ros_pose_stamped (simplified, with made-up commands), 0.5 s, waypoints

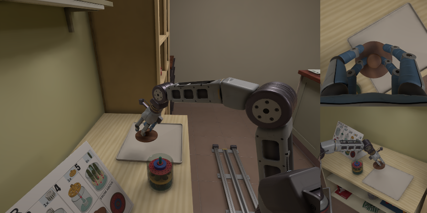R 908 79 144, 50 9 -86, 19 -98 1, 42, tips 18 -29 146, 18 29 147, -18 21 150, -18 -20 150. Base. Camera 271 539 626, 68 -60 -42, -67 -74 -3
pose: {position: {x: 0.9079, y: 0.0788, z: 0.1443}, orientation: {x: -0.960, y: -0.096, z: -0.261, w: 0.021}}
gripper: {position: 0.0424}
thumb: {thumb_x: 0.0184, thumb_y: -0.0293, thumb_z: 0.1463}
index: {index_x: 0.0184, index_y: 0.0291, index_z: 0.1468}
middle: {middle_x: -0.0184, middle_y: 0.0206, middle_z: 0.1501}
ring: {ring_x: -0.0184, ring_y: -0.0195, ring_z: 0.1496}
base: {forward: 0.0000, left: 0.0000, turn_left: 0.000}

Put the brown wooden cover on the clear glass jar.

pose: {position: {x: 0.8090, y: 0.1225, z: 0.1957}, orientation: {x: -0.953, y: -0.151, z: -0.258, w: 0.036}}
gripper: {position: 0.0430}
index: {index_x: 0.0184, index_y: 0.0295, index_z: 0.1469}
middle: {middle_x: -0.0184, middle_y: 0.0109, middle_z: 0.1477}
ring: {ring_x: -0.0184, ring_y: -0.0101, ring_z: 0.1470}
